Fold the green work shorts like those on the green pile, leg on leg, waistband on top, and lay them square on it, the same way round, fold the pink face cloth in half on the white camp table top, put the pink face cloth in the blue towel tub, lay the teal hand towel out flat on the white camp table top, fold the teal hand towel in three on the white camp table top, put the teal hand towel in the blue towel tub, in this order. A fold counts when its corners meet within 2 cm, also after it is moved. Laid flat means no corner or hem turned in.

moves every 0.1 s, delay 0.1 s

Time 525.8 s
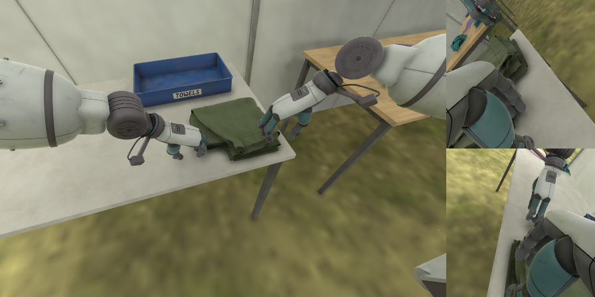C552 R539601343500600500400500496043t521527653i530590655m506590654e658542284 L467622342494598520404500471043t521474653i530410655m506410655e359514275 E483552

hold
hold
L499501501
hold
Lm500500499
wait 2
L502499494m500500501
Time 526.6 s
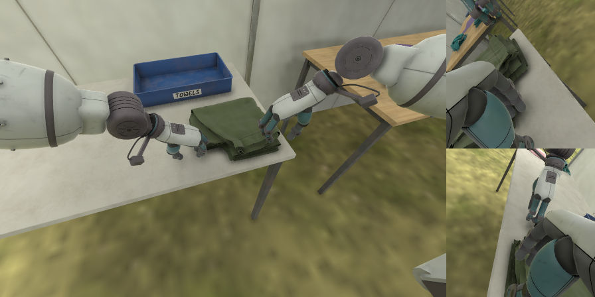C552 R539601343500600500400500496043t521527653i530590655m506590654e658542284 L467622342494598520404500471043t521474653i530410655m506410654e359514275 E483552

L504499488m500500501
L504498485
L503496485
L501494490499497499500
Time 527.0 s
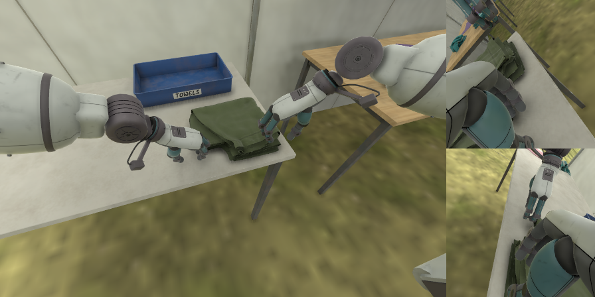C552 R539601343500600500400500496043t521527653i530590655m506590654e658542284 L468622338494598520404500471043t521474653i530410655m506410655e358515274 E483552

L499491496498495498500e496496494
L497487498496493498500
R500500500 L494483500495491498500
L491480499494490497500
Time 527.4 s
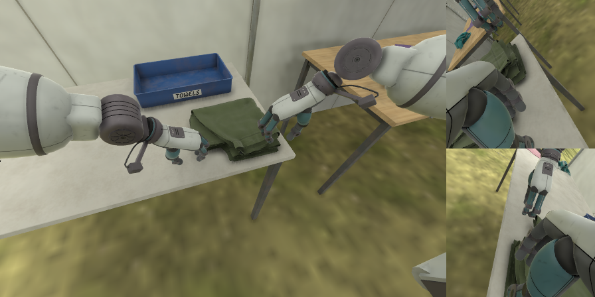C552 R539602344500600500400500496043t521527653i530590655m506590654e658542284 L468618336495598517406501465043t521474653i530410655m506410655e356514271 E483552

L489475500495491497500
L487471500495491498500e491484482
L485470501495491498500e493483482
L486469502495492498500e493484482
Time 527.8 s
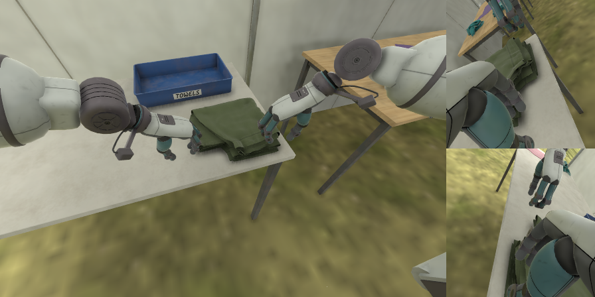C552 R539602343500600500400500496043t521527653i530590655m506590654e658542284 L463608335497600508412501452043t521474653i530410655m506410655e352509265 E483552

L486469502496493498500e492487481
L487472502497493498500e493491483
L488477502497494498500e494491485
L493486501e497496492
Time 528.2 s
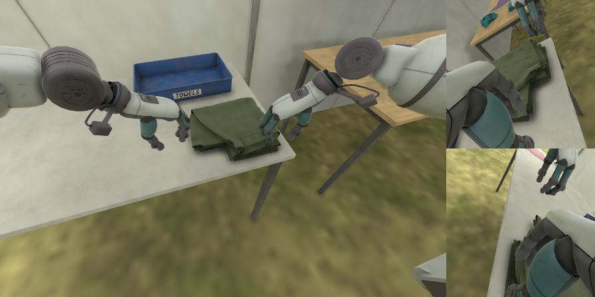C552 R539601343500600500400500496043t521527653i530590655m506590654e658542284 L457594336500600502419501441043t521474653i530410655m506410655e348502255 E483552

Le500498498
L500500501
hold
E501500
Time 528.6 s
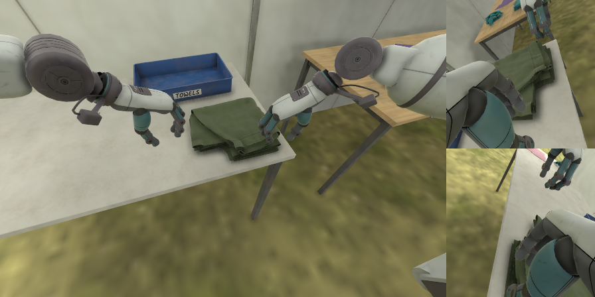C552 R539602343500600500400500496043t521527653i530590655m506590654e658542284 L456591336500600501420500440043t521474653i530410655m506410655e348502255 E483552

E515499
E541496
E575493
E607491
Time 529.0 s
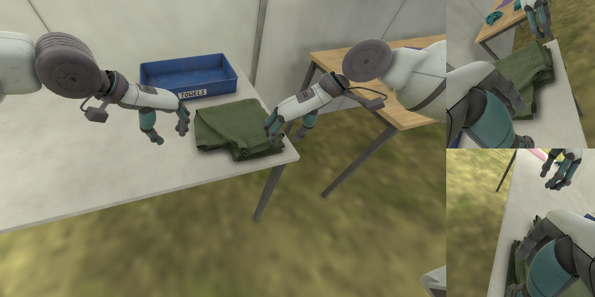C552 R549602339500600500400500505043t521527653i530590655m506590654e662542269 L465591339500600501415500447043t521474653i530410655m506410655e351502268 E488551

E632489
E647488
E650487
E641488
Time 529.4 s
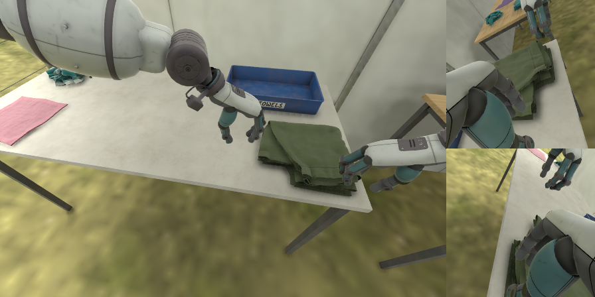C550 R592602302500600500413500550043t521527653i530590655m506590654e661543189 L517592340500600500400500492043t521474653i530410655m506410655e383503329 E515549

E620490
E590493
E554496
hold
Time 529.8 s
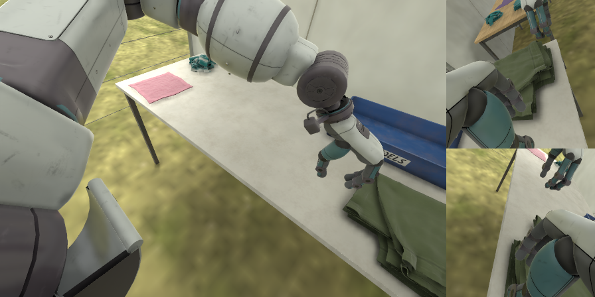C547 R615603240500600500452500588043t521527653i530590655m506590654e615544108 L571593312501600500411500545043t521474653i530410655m506410655e450504372 E546546

hold
hold
hold
hold
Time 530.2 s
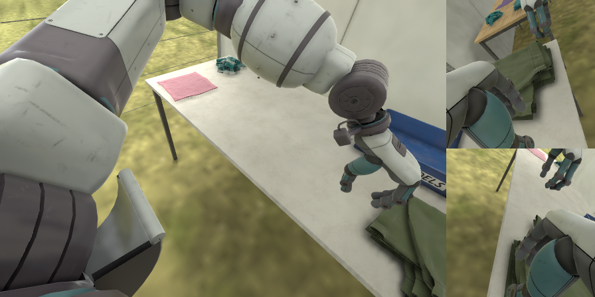C547 R615603229500600500460500592043t521527653i530590655m506590654e603544098 L578593305501600500415500553043t521474653i530410655m506410655e463504375 E552546

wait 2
B500501500
B500502500
B500504500
B500505500
B500506500
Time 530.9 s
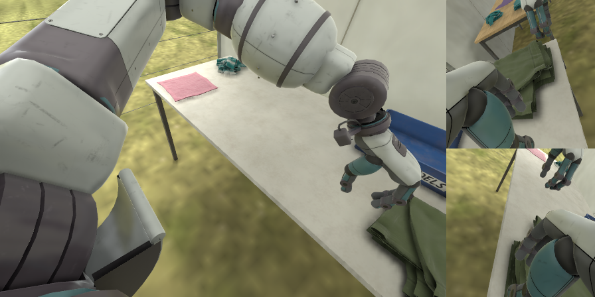C547 R615603230500600500460500592043t521527653i530590655m506590654e603544098 L578593305501600500415500553043t521474653i530410655m506410655e463504375 E552546

B499508500
B499509500
B500511500
B500512500
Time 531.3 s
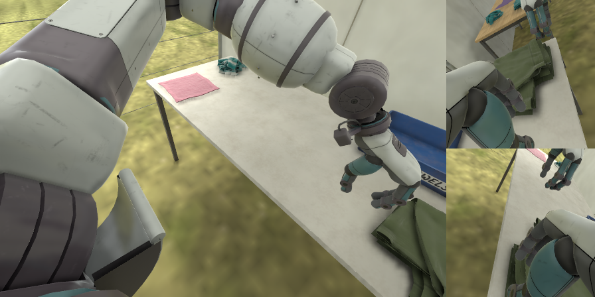C547 R615603229500600500460500592043t521527653i530590655m506590654e604544098 L578593305501600500415500553043t521474653i530410655m506410655e464504375 E552546

B499513500
B499515500
B499516499
B499518499
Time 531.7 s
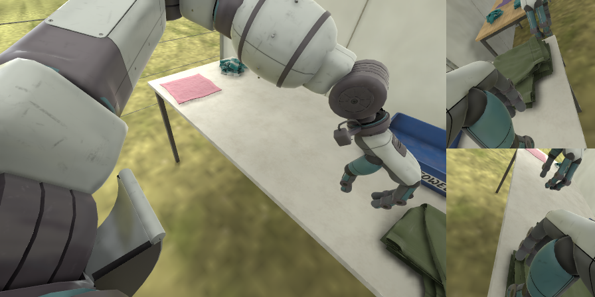C547 R615603230500600500460500592043t521527653i530590655m506590654e604544097 L578593305501600500415500553043t521474653i530410655m506410655e464504375 E552546

B499519500
B499520500
B499521500
B499522500
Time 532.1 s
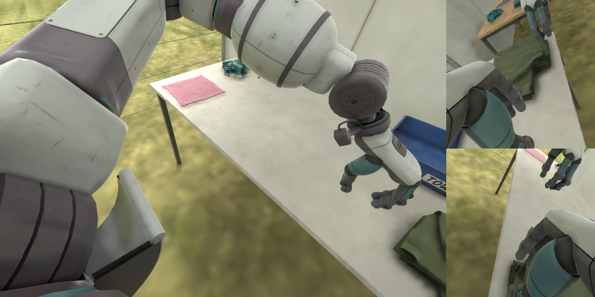C547 R615603229500600500460500592043t521527653i530590655m506590654e604544097 L578593305501600500415500553043t521474653i530410655m506410655e464504374 E552546

B499524500
B499525499
B499526499
B498527500
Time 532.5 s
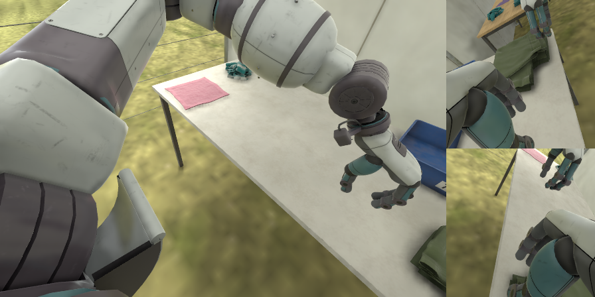C547 R615603229500600500460500592043t521527653i530590655m506590654e604544097 L578593305501600500415500553043t521474653i530410655m506410655e464504374 E552546

B498528500
B498529499
B499531499
B499532500
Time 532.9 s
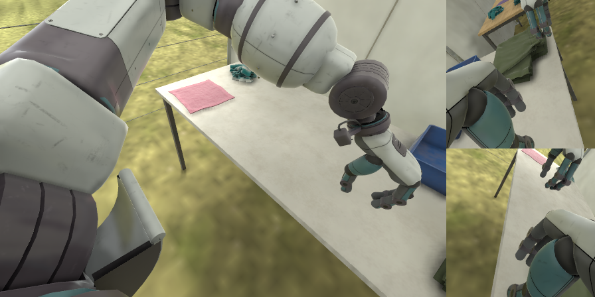C547 R615603229500600500460500592043t521527653i530590655m506590654e605544097 L578593305501600500415500553043t521474653i530410655m506410655e464504374 E552546

B499532500
B498533499
B498534499
B498535500
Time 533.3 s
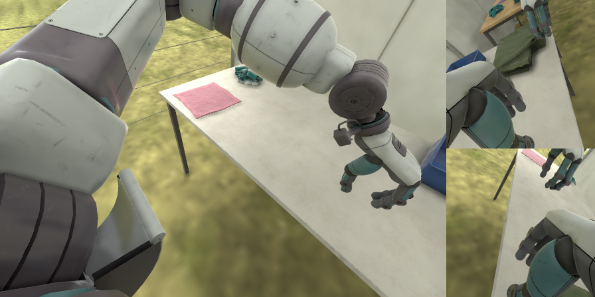C547 R615603229500600500460500592043t521527653i530590655m506590654e604544097 L578593305501600500415500553043t521474653i530410655m506410655e464504374 E552546

B498536500
B498537499
B498537499
B498538500
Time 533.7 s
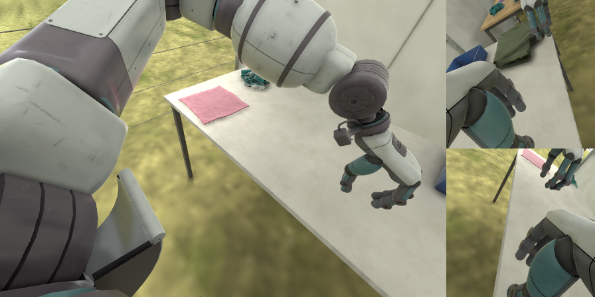C547 R615603229500600500460500592043t521527653i530590655m506590654e605544096 L578593305501600500415500553043t521474653i530410655m506410655e464504374 E552546

B498538500
B498539499
B498540499
B498540499
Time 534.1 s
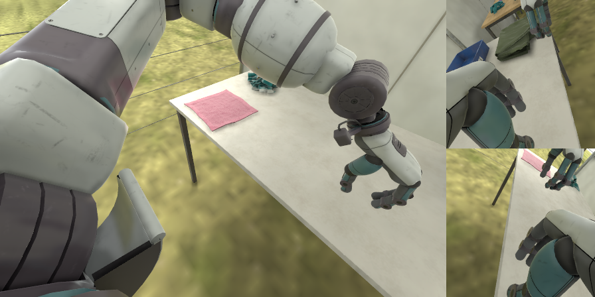C547 R615603229500600500460500592043t521527653i530590655m506590654e605544096 L578593305501600500415500553043t521474653i530410655m506410655e465504374 E552546

B498540500
B498541500
B498541499
B498542499
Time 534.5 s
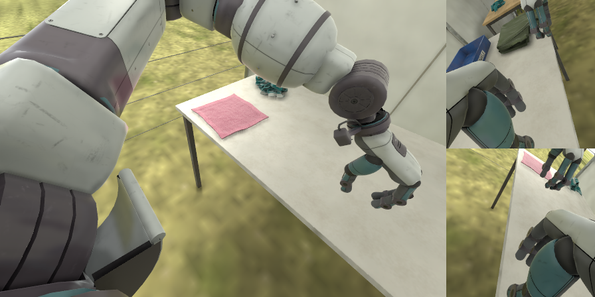C547 R615603229500600500460500592043t521527653i530590655m506590654e605544096 L578593305501600500415500553043t521474653i530410655m506410655e465504374 E552546

B498542499
B498542500
B498542499
B498542499
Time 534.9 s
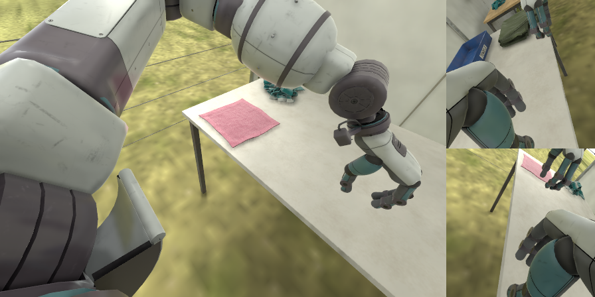C547 R615603229500600500460500592043t521527653i530590655m506590654e605544096 L578593305501600500415500553043t521474653i530410655m506410655e465504374 E552546

B498542499
B498542500
B497542500
B497542499
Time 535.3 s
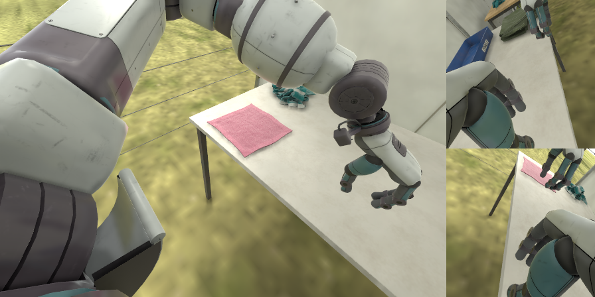C547 R615603229500600500460500592043t521527653i530590655m506590654e605544096 L578593305501600500415500553043t521474653i530410655m506410655e465504374 E552546

B498542499
B498542499
B498541500
B498541500
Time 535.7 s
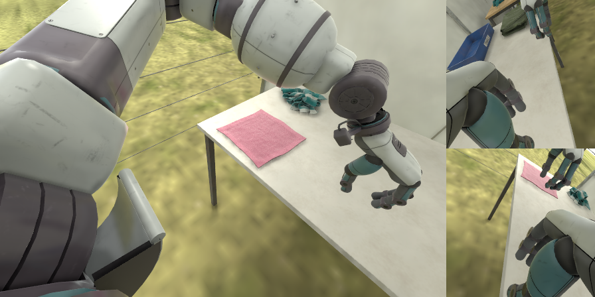C547 R615603229500600500460500592043t521527653i530590655m506590654e605544096 L578593305501600500415500553043t521474653i530410655m506410655e465504374 E552546

B498541500
B498540499
B498540499
B498539499
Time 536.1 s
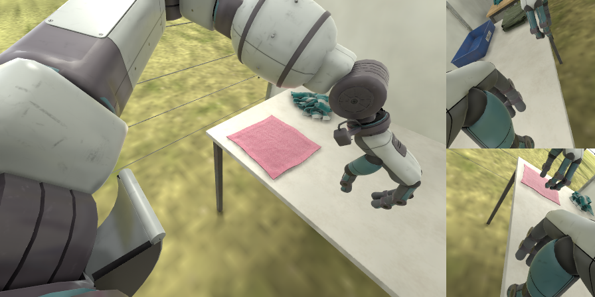C547 R615603229500600500460500592043t521527653i530590655m506590654e605544096 L578593305501600500415501553043t521474653i530410655m506410655e465504374 E552546

B498539499
B498538500
B498538500
B498537500
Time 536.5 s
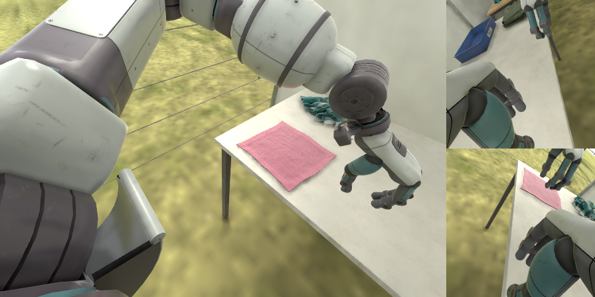C547 R615603229500600500460500592043t521527653i530590655m506590654e605544096 L578593305501600500415500553043t521474653i530410655m506410655e465504374 E552546

B498536499
B498535499
B498534499
B499534500
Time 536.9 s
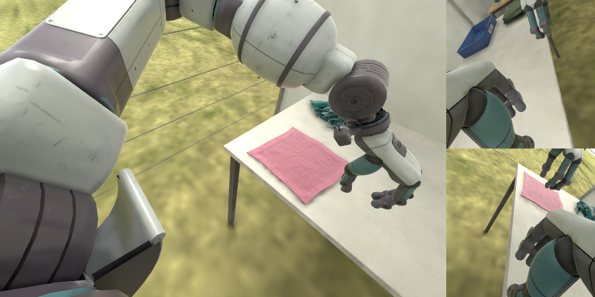C547 R615603229500600500460500592043t521527653i530590655m506590654e605544097 L578593305501600500415501553043t521474653i530410655m506410655e464504374 E552546

B499533500
B498532499
B498531499
B499530500
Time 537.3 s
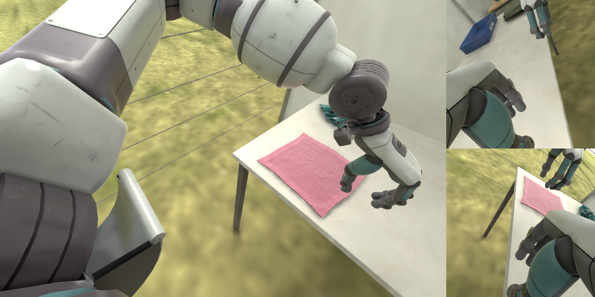C547 R615603229500600500460500592043t521527653i530590655m506590654e605544096 L578593305501600500415501553043t521474653i530410655m506410655e464504374 E552546

B499529500
B498528499
B498527499
B499525500
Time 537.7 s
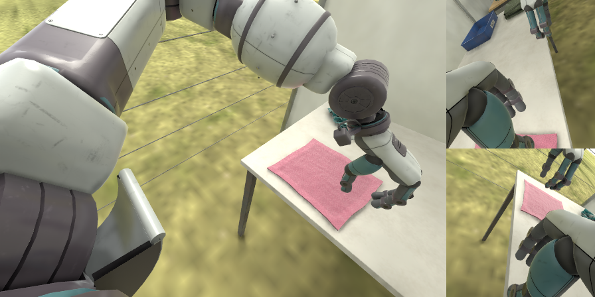C547 R615603229500600500460500592043t521527653i530590655m506590654e604544097 L578593305501600500415500553043t521474653i530410655m506410655e464504374 E552546

B499524500
B499523500
B499522500
B499521500
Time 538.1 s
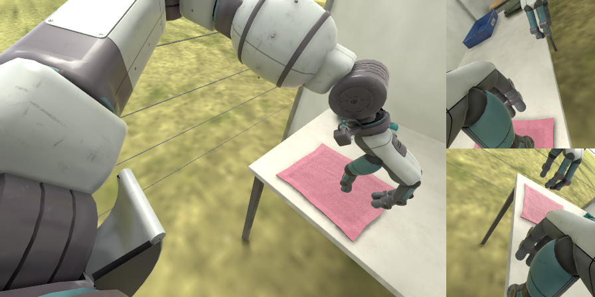C547 R615603229500600500460500592043t521527653i530590655m506590654e604544097 L578593305501600500415500553043t521474653i530410655m506410655e464504374 E552546

B499520499
B499518499
B499517500
B499515500
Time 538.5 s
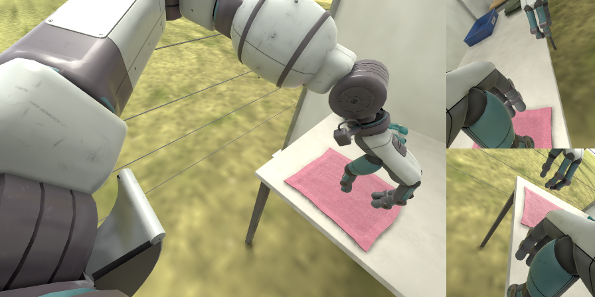C547 R615603229500600500460500592043t521527653i530590655m506590654e604544097 L578593305501600500415501553043t521474653i530410655m506410655e464504375 E552546

B499514500
B499513500
B500511500
B500510500
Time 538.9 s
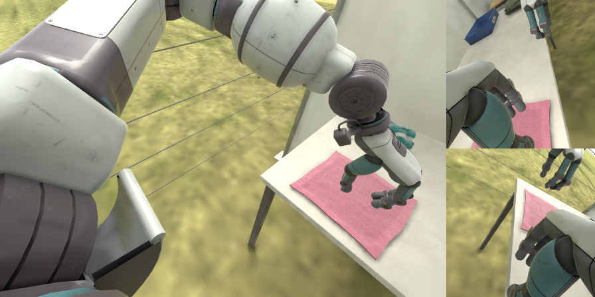C547 R615603229500600500460500592043t521527653i530590655m506590654e604544097 L578593305501600500415500553043t521474653i530410655m506410655e464504375 E552546

B500509500
B499507500
B499505500
B500504500
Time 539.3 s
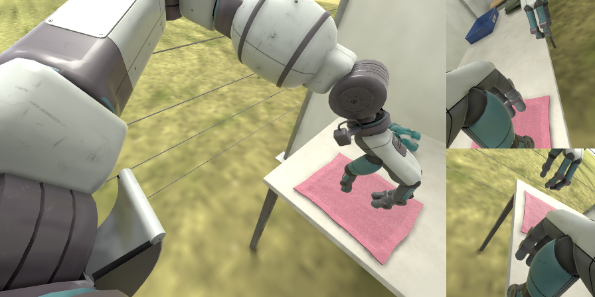C547 R615603229500600500460500592043t521527653i530590655m506590654e604544097 L578593305501600500415501553043t521474653i530410655m506410655e464504375 E552546

B500503499
hold
hold
hold
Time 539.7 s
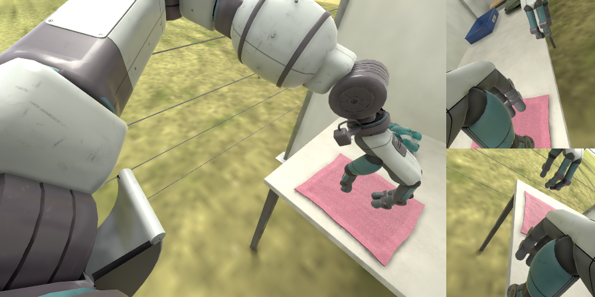C547 R615603229500600500460500592043t521527653i530590655m506590654e603544098 L578593305501600500415500553043t521474653i530410655m506410655e463504375 E552546

E496500
E478500
E448500
E413500
